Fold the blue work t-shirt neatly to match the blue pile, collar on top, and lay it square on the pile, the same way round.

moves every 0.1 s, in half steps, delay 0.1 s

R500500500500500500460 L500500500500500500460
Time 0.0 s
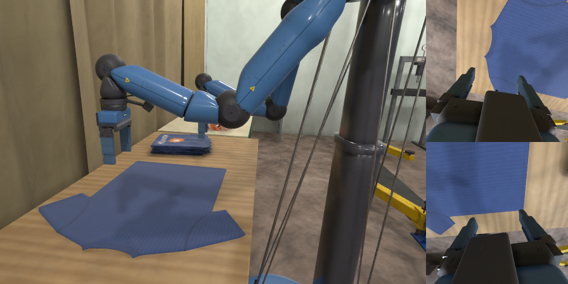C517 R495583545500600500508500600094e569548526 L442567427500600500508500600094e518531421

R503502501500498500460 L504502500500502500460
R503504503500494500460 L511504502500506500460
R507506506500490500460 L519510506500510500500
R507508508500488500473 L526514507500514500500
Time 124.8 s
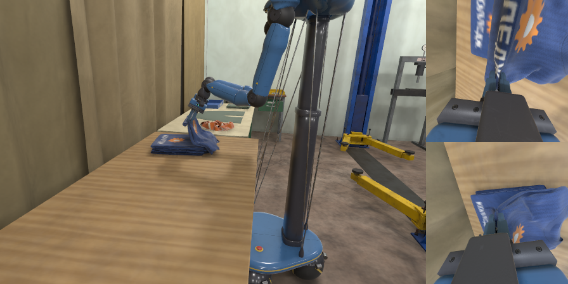C517 R471588687455589500589545498008e577545675 L470588632454589501589546498010e559543581

R496506500
hold
L500498500
hold
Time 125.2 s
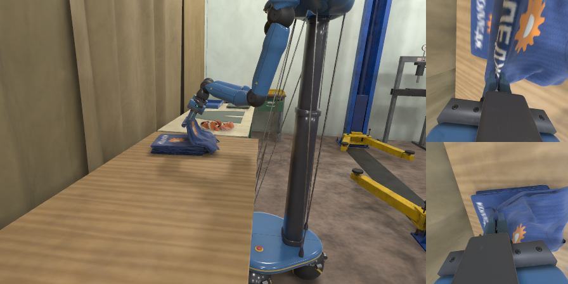C517 R470589687455589500589545498008e575544676 L469589632454589501589546498010e558543581

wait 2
R500498500
hold
Re500510500 Le498510501
Re498516501 Le498516501
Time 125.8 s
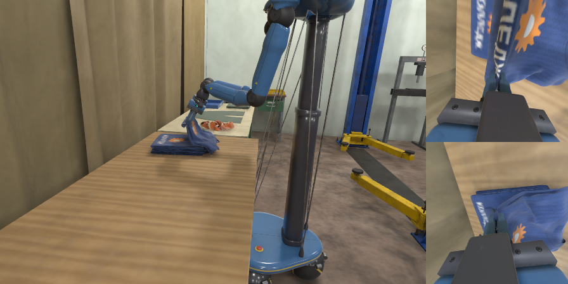C517 R470589687455589500589545498008e575544676 L469589632454589501589546498010e558543581

Re498520501 Le496520502
Re496522500 L500496500e497520503
R500498500e496526500 Le495526504
Re494528501 Le495528504
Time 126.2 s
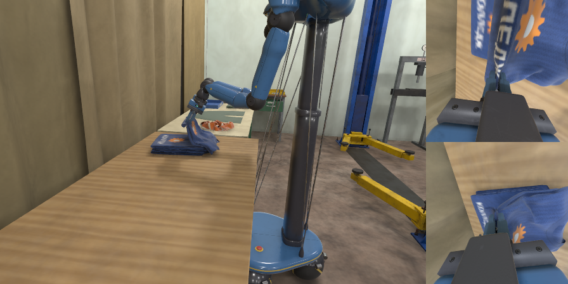C517 R470589687455589500589545498008e575549676 L469589632454589501589546498010e557547581

Re494532501 Le495532504
Re492534501 Le494534505
Re489536500 Le492536506
Re487538501 Le490536507
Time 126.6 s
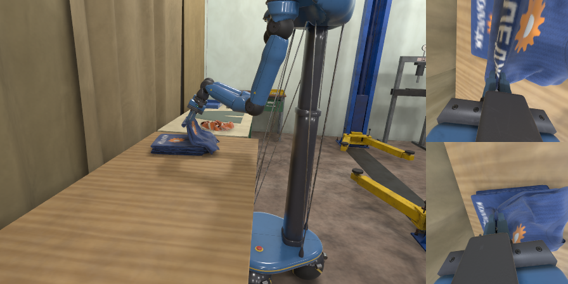C517 R470589687455589500589545498008e573556676 L469589632454589501589546498010e556554582

Re487538501 Le491538509
Re486538502 Le489536509
Re486536502 Le489536509
Re486536502 Le489536509
